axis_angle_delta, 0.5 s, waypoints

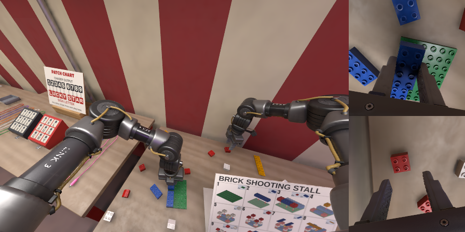R 540 -398 80, 0 1 -100, -99 14 0, 46. L 371 -18 50, 0 0 -100, -18 -98 0, 30. Base. Head -6 40. Camera 135 -9 688, 76 -8 -64, -10 -99 0

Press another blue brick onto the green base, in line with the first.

right position: 0.6 -1.2 -0.6; rotation: -0.06 -0.17 -0.98 2.6
left position: 0.0 0.0 0.0; gripper: 0.0
base: 0.0 0.0 0.0
